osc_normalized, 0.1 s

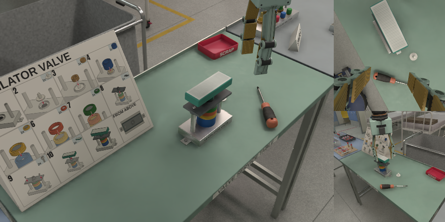R 782 326 224, -1 -1 -100, 82 -58 0, 90. Camera 379 1066 736, 53 -54 -66, -71 -70 0

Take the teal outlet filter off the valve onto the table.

[0.067, 0.130, 0.004, 0.002, 0.003, 0.195, -0.02]
